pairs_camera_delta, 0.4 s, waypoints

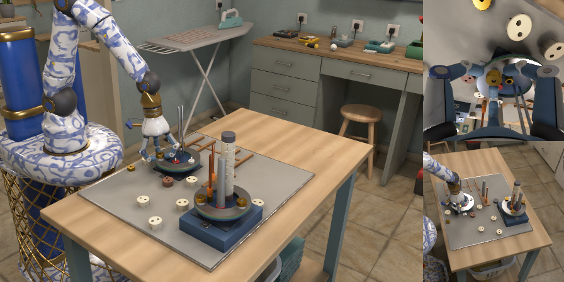R -169 55 1334, 9 92 39, 71 -33 62, 36, tips 0 -26 132, 23 13 132, -22 13 132. Base. Camera 1538, 1 -90 -45

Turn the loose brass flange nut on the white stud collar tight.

position x=-19 y=+1 z=-4 rotation rx=+0.0 ry=+0.1 rz=+0.1 grip=-1 index index_x=-1 index_y=+0 index_z=+0 middle middle_x=+0 middle_y=+0 middle_z=+0 | base forward=+0 left=+0 turn_left=+0.0
